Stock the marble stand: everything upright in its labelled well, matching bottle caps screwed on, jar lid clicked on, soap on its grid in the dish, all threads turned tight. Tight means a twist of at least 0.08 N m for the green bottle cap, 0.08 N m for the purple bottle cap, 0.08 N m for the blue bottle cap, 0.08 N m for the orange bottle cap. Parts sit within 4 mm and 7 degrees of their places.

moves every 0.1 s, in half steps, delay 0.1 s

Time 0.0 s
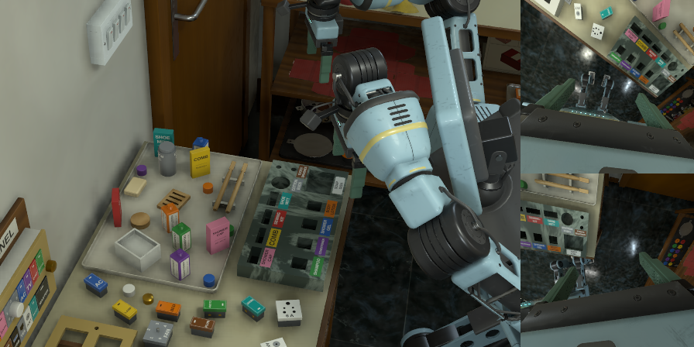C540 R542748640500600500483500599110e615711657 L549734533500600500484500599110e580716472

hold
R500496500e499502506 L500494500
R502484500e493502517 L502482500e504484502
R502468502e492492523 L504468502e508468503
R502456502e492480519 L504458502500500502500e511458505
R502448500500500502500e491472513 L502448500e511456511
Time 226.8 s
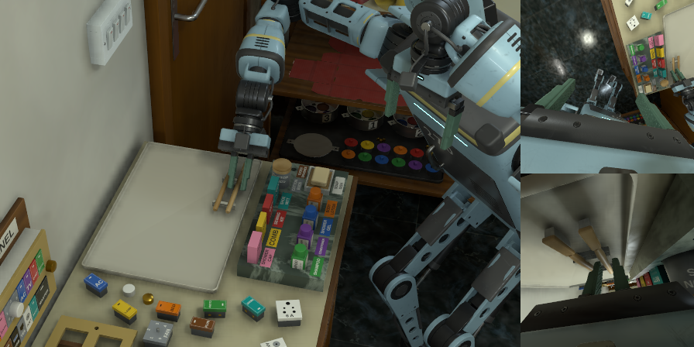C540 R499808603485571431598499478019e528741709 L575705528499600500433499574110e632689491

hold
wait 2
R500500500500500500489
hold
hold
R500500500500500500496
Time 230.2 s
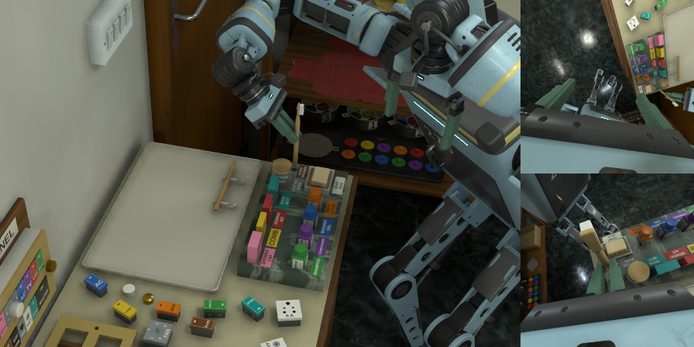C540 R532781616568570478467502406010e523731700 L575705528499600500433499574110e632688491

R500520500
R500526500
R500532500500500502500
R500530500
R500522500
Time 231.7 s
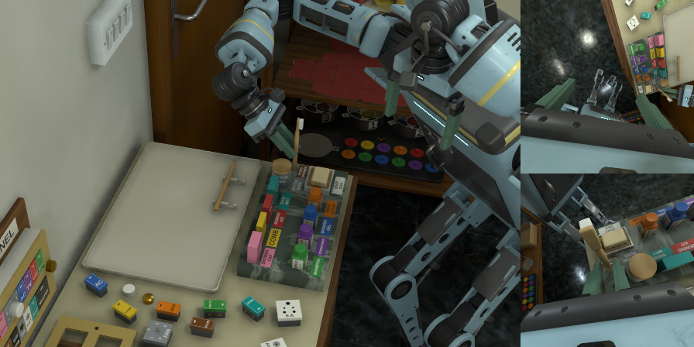C540 R532790616567571477467500406019e522733700 L575705529499600500433499574110e632688491

R457486508508472525500
R452498502508458539500
R450512499505446552500
R447518495501440558500
R445518491493436561500e496474474
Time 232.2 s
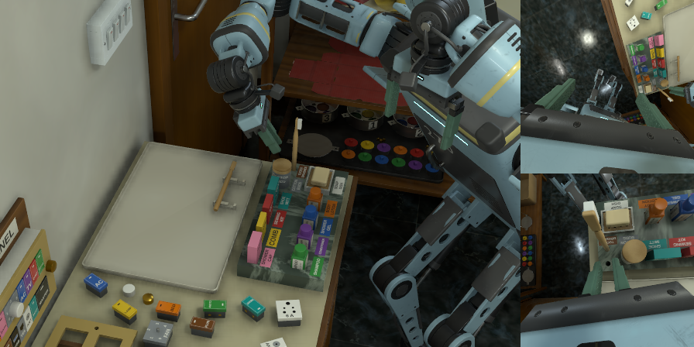C540 R520788618548588498497500400019e519727691 L575705528499600500433499574110e632688491

R445518487485436560500e504482498
R446516483477436558500
R448514481471436555500
R448512477464436551500
R451510474460438546500
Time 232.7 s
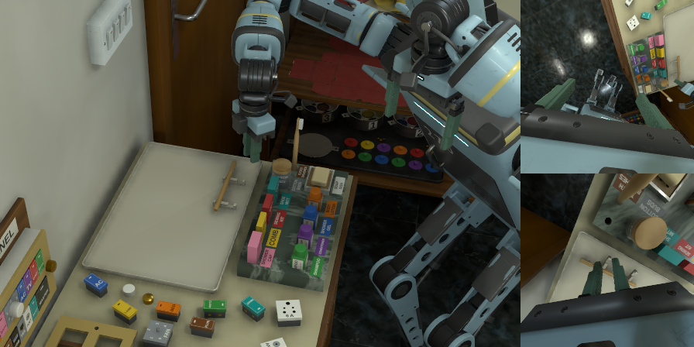C540 R505793614494600495556499417019e520725692 L575705528499600501433499574110e632688491

R455508474455438538500e532544567
R462506475455444530500e536540567
R468508479456448524500
R476514484463458517500
R481522488471468511500
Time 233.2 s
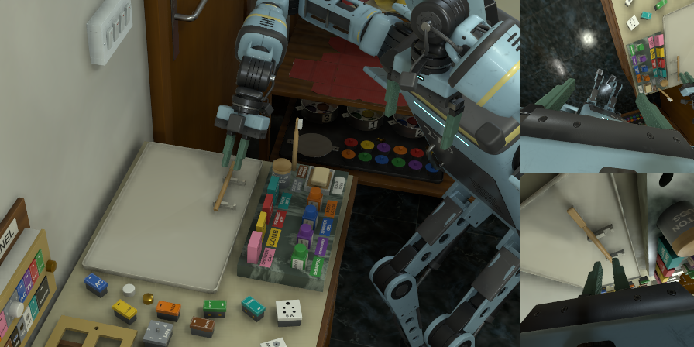C540 R494796606479582447592499462019e527736708 L575705528499600501433499574110e632689491

R487526493480480506500
R492526497490492503500
R498520500496498500500
hold
R500502500
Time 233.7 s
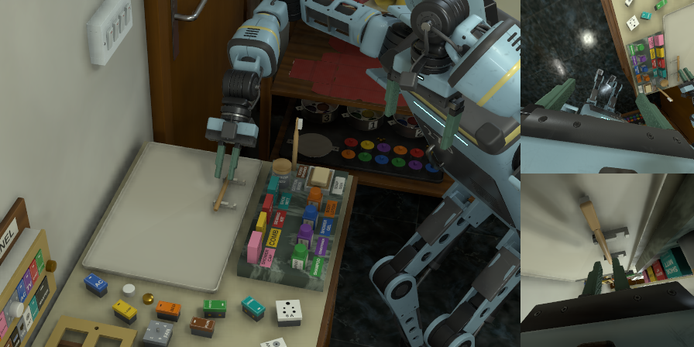C540 R492802604485571432598499478019e529741710 L575705528499600501433499574110e632688491

hold
hold
hold
R500514500
R502526498
R502530498
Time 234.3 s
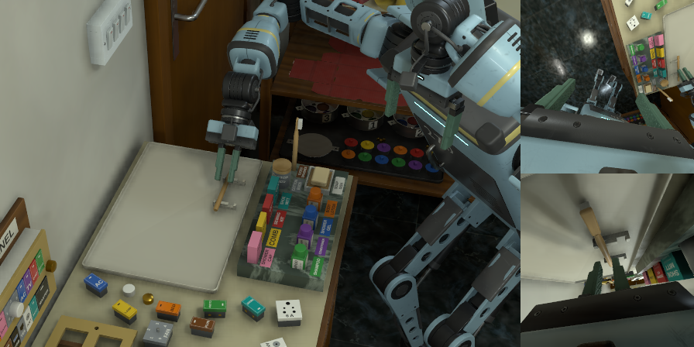C540 R492804604485571432597499478019e529741710 L576705528499600500433499574110e632688491

R500526500
R500516502
hold
hold
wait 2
R500500500500500502489
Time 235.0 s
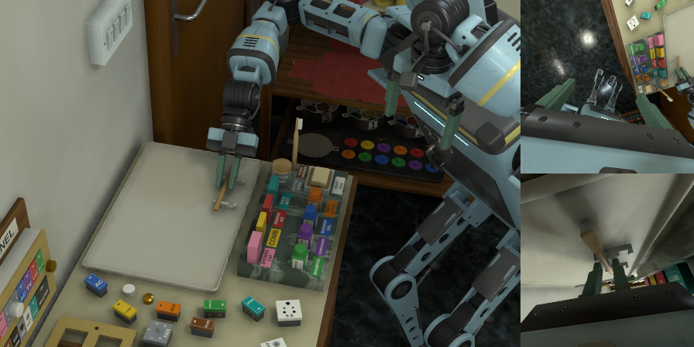C540 R492809604485571432597499478019e528743709 L575705528499600500433499574110e632688491

hold
hold
R500498500500500500496
R500494500
R500484500502502500500
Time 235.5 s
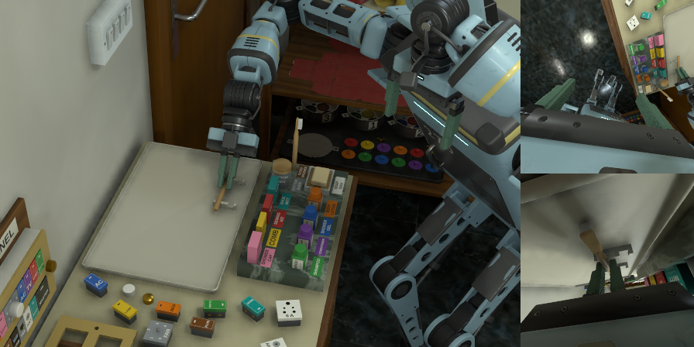C540 R492808604485571432597500478010e528743709 L575705528499600500433499574110e632688491

R504472504508510497504
R511462507517520492500e498476498
R515460513529532487500e493464487
R522464518539544482500e481456470
R528468526546556474500
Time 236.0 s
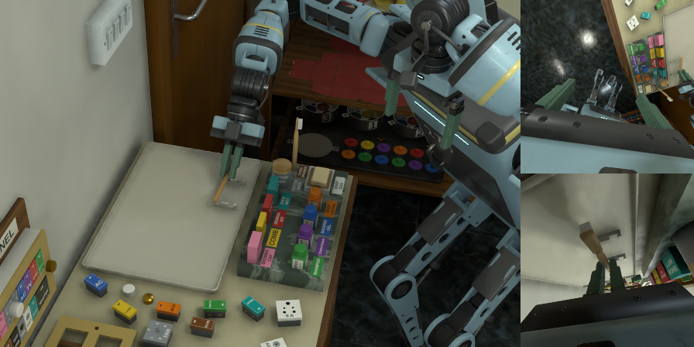C540 R494800606479580444593499463010e527738708 L575705529499600500433499574110e632688491

R535468527549562465500
R543468528546566458500
R549466528544568450500
R553462525539570442500e480462440
R554460521530570437500e488476461
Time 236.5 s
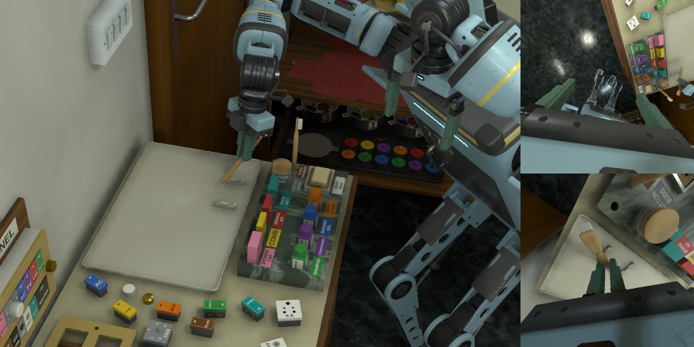C540 R504791614493600494556499417010e520725693 L576705528499600500433499574110e632689491

R556460517520570434500e495496484
R557458513512570431500e501512510
R551460509502566434500e509520533
R545472504495562440500
R534488501492550453500
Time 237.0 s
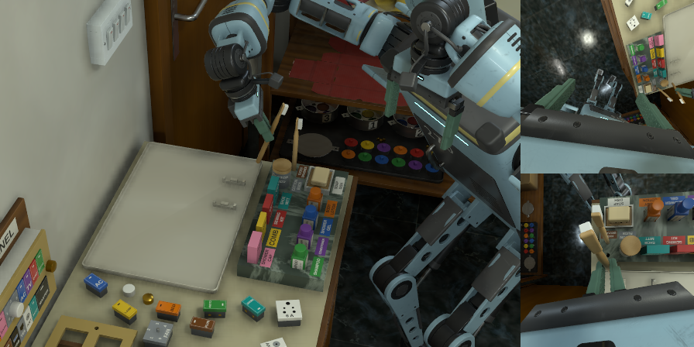C540 R518780618551586497493500400010e519724691 L575705528499600501433499574110e632688491

R518508500493530470500
R508514499497512486500
R504510500
hold
hold
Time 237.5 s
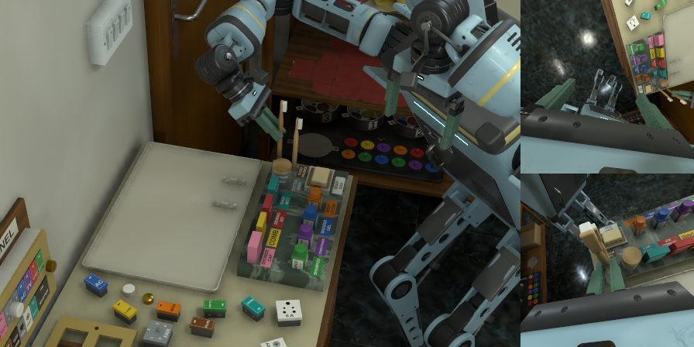C540 R524780618568570478467501406010e522730698 L575705528499600501433499574110e632688491

R498500500
hold
hold
hold
R502508500498502500500
R502514500
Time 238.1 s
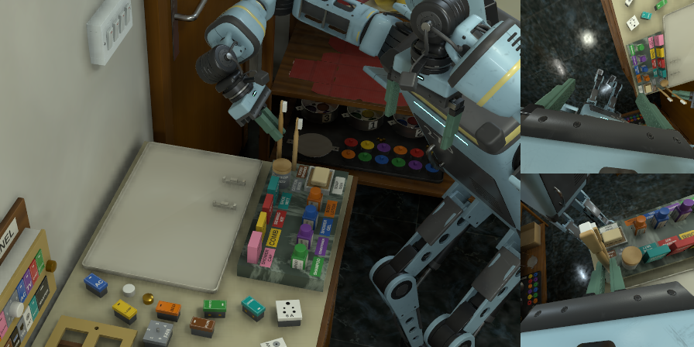C540 R523780618567570478467501405010e522730698 L575705528499600500433499574110e632688491

R500518500
R500520498
R500526498
R500532500
R500530500
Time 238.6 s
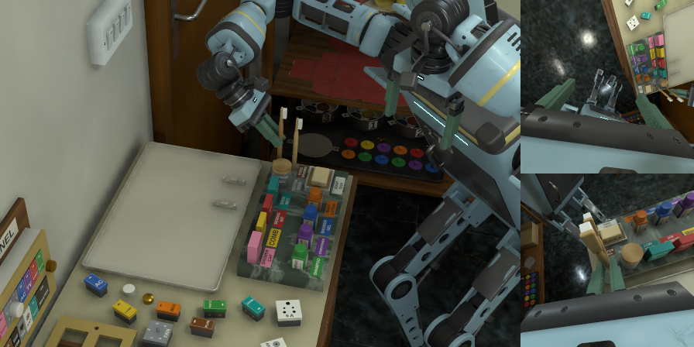C540 R524785618567570477467501406010e521732698 L575705528499600500433499574110e632688491

R500522500
R500510500500500502500
hold
hold
R500500500500500500510
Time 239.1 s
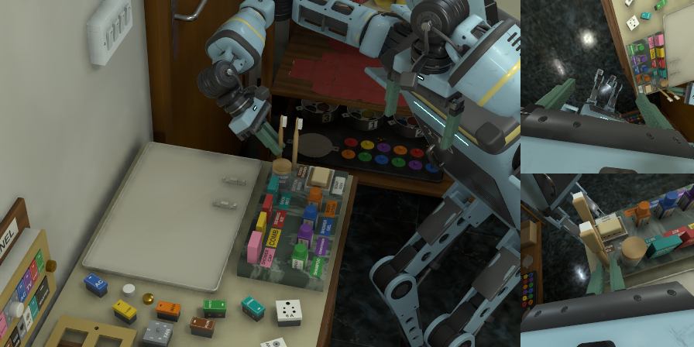C540 R524790618567571477467500406010e521734698 L576705528499600500433499574110e632688491

R500500500500500500509
hold
hold
R494494503
R482482506
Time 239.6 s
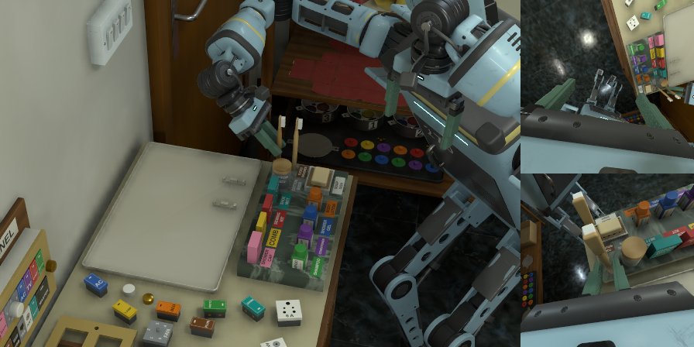C540 R524790618567571477467500406019e521734698 L575705528499600500433499574110e632688491

R467464511502500504500
R453444516505500514500e504470498
R447432519508500525500e508458499
R449430519511500533500e508466501
R459440516513500531500e506478501
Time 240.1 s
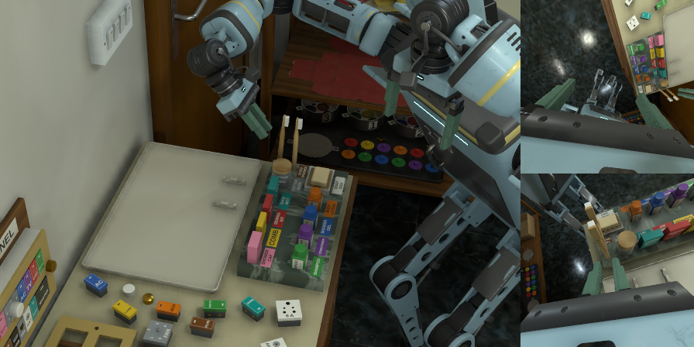C540 R514779621559578479467500406019e522728698 L575705528499600501433499574110e632688491

R471456511510500523500e504484500
R482476506505500516500
R492490501
hold
hold
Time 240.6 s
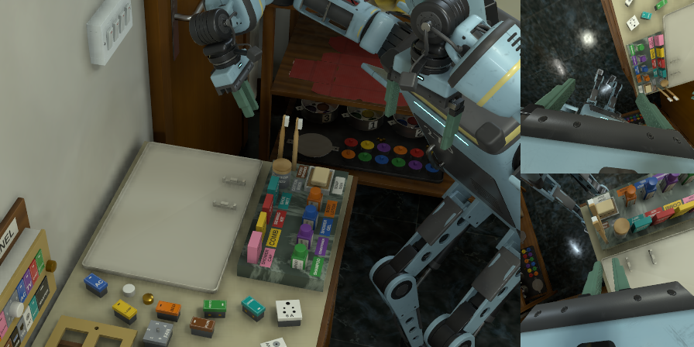C540 R507768624543589485466500406019e523724698 L575705528499600501433499574110e632688491

hold
R500490500500500500540
R500482500500500500540
R502478500500500500540
R502480502500500500540
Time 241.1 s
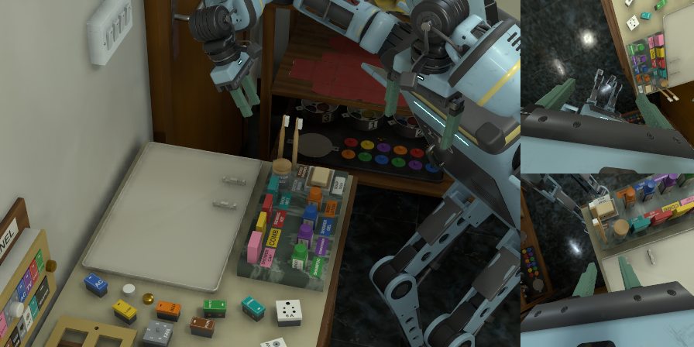C540 R507766624543589485466500406047e523723698 L575705528499600500433499574110e632688491

R500486500
hold
R500500500
hold
hold
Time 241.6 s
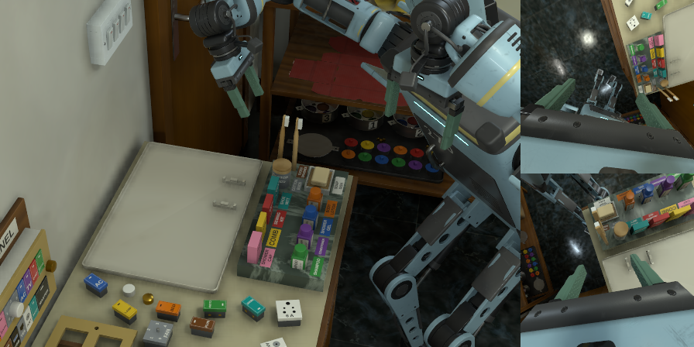C540 R507763624543589485466500406080e523722698 L575705528499600500433499574110e632688491

hold
hold
hold
hold
hold
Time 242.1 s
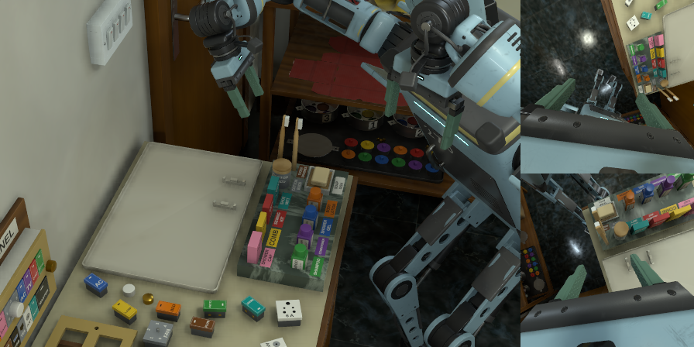C540 R507763624543589485466500406080e523722698 L575705528499600500433499574110e632688491

done
